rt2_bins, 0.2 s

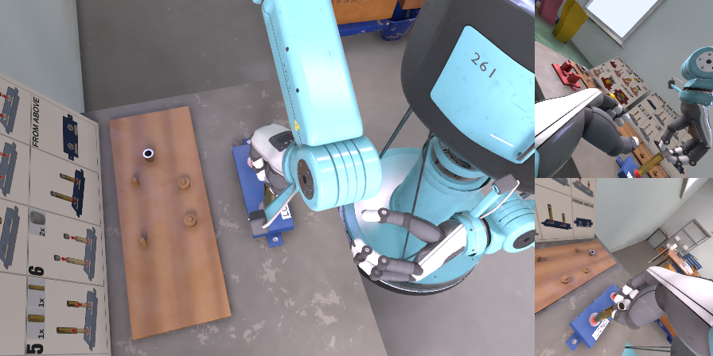R 505 -138 131, 0 -1 -100, -32 -95 1, 11, tips 15 33 124, 24 59 125, 6 59 125. L 459 9 123, 43 -90 0, -90 -43 0, 31, tips 15 -23 124, 21 -70 125, 4 -70 125. Base. Camera 722 67 720, -32 -32 -89, -74 68 3

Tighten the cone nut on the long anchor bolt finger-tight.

0 128 128 128 130 128 168 221 128 127 128 128 129 128 128 129 128 128 128 128 128 128 128 171 128 128 128 128 128 128 128 128 128 128 128 128
